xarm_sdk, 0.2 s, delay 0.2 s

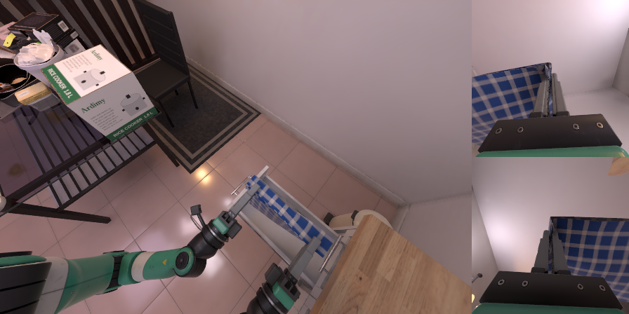R 366 -98 1078, 99 1 15, 15 0 -99, 5. L 372 87 1076, 99 -1 15, -15 0 99, 5. Base. Camera 246 43 1503, 33 31 -89, 68 -73 0
right.set_servo_cartesian([365.6, -98.3, 1077.9, -81.3, -0.1, -89.5])
right.set_gripper_position(51)
left.set_servo_cartesian([371.5, 87.0, 1076.3, 81.2, -0.1, 89.6])
left.set_gripper_position(52)
base.move(0.0, 0.0, 0.0)

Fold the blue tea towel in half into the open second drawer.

right.set_servo_cartesian([333.7, -93.4, 1007.2, -88.4, -0.1, -87.9])
right.set_gripper_position(0)
left.set_servo_cartesian([364.3, 90.6, 1007.2, 88.4, 0.2, 89.5])
left.set_gripper_position(0)
base.move(0.1, 0.0, 0.0)
